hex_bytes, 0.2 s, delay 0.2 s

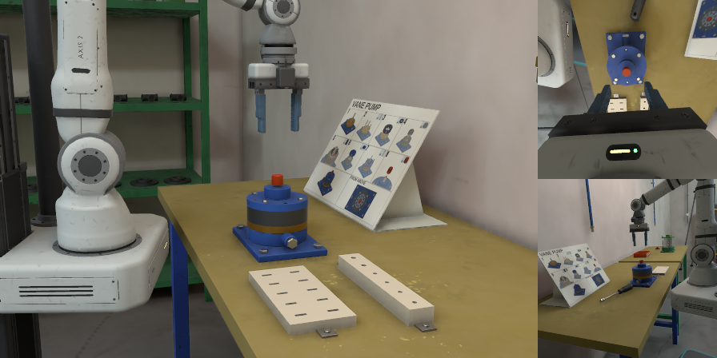R 20 124 1117, 0 100 0, 94 0 35, 59. Base. Camera 368, 0 20 98, 100 0 0

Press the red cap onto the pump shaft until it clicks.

done
